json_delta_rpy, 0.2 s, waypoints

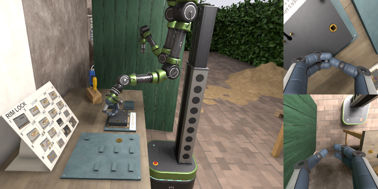R 325 -469 303, -1 0 -100, -8 100 0, 16, tips 0 -17 146, 12 16 147, -12 16 146. L 512 452 40, 9 10 -99, 68 72 14, 0, tips 0 6 129, 12 -6 130, -12 -5 130. Base. Camera 339 1507 616, -2 -93 -37, -100 -1 6

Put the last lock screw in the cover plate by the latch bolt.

{"right": {"position": {"x": 0.1, "y": -0.6, "z": -0.3}, "rotation": {"roll": -0.1, "pitch": -0.1, "yaw": 0.7}, "thumb": {"thumb_x": 0.0, "thumb_y": 0.1, "thumb_z": 0.0}, "index": {"index_x": 0.0, "index_y": -0.1, "index_z": 0.0}, "middle": {"middle_x": 0.0, "middle_y": -0.7, "middle_z": -0.1}}, "left": {"rotation": {"roll": 0.2, "pitch": -0.2, "yaw": -0.5}, "thumb": {"thumb_x": 0.0, "thumb_y": 0.7, "thumb_z": 0.5}, "index": {"index_x": 0.0, "index_y": -0.2, "index_z": -0.4}, "middle": {"middle_x": 0.0, "middle_y": 0.0, "middle_z": -0.1}}}
